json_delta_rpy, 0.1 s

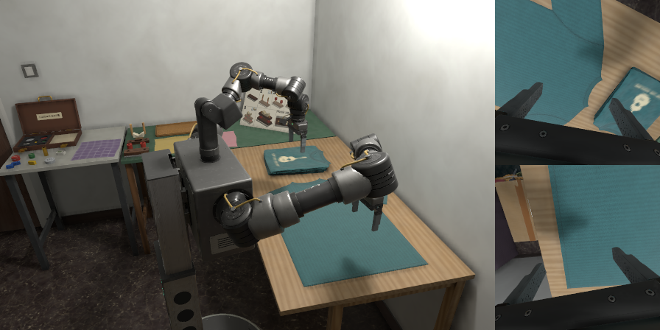R 555 -171 219, 0 0 -100, 0 100 0, 110. L 534 341 288, 0 0 -100, 0 100 0, 110. Base. Camera -173 -1056 1044, 28 83 -48, 94 -33 -4

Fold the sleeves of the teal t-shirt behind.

{"right": {"position": {"x": -0.1, "y": 0.1, "z": -0.1}, "grip": 0.95}, "left": {"position": {"x": 0.1, "y": 0.0, "z": 0.0}, "grip": 0.95}}
